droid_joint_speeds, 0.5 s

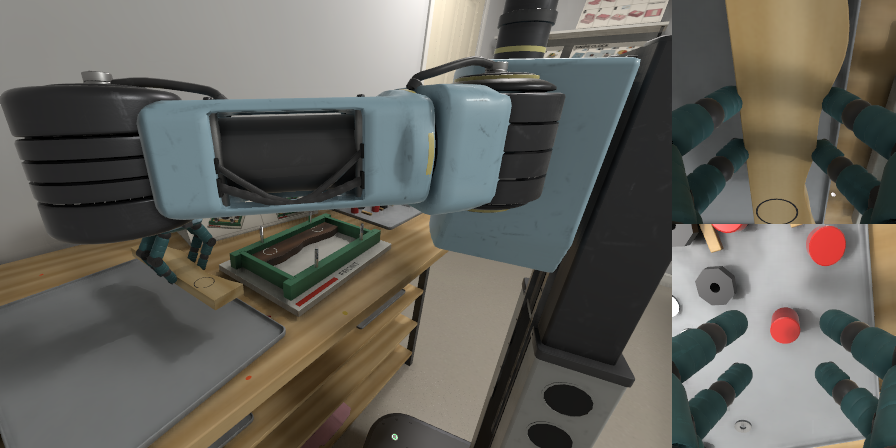R joints 70 79 -71 93 86 -89 -45, 454 -456 98, 0 0 -100, 52 86 0, 40, tips 19 -28 131, 19 28 131, -19 28 131, -19 -29 131. L joints 87 43 -93 88 -92 85 -55, 526 207 80, 0 0 -100, -18 -98 0, 41, tips 19 28 130, 19 -30 131, -19 -29 131, -19 24 130. Torso joints 705. Base. Camera 76 521 376, 38 -84 -39, -90 -43 4

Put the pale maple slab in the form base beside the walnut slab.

[0.00, 0.00, 0.00, 0.00, 0.00, 0.00, 0.00, 0.64, 0.000, 0.000, 0.000, 0.000, 0.000, 0.000, 0.000, 0.000, 0.000, 0.000, 0.000, 0.000, 0.15, -0.08, 0.07, 0.19, 0.10, 0.17, 0.71, 0.76, 0.000, 0.000, 0.000, 0.000, 0.000, 0.000, 0.000, 0.000, 0.000, 0.000, 0.000, 0.000, 0.000, 0.000, 0.000, 0.000]
